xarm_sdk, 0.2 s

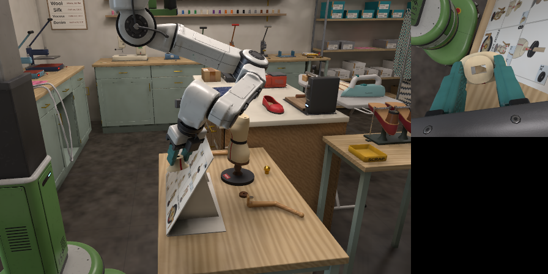R 427 -180 274, -23 44 -87, 89 46 -1, 37. Base. Camera 383 -1025 654, 14 93 -35, 99 -15 -1
arm.set_servo_cartesian([427.2, -180.3, 274.2, -179.6, -29.9, 117.2])
arm.set_gripper_position(332)
base.move(0.0, 0.0, 0.0)

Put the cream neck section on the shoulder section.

arm.set_servo_cartesian([427.7, -180.1, 274.1, -179.6, -29.8, 117.2])
arm.set_gripper_position(0)
base.move(1.2, 46.7, 0.0)
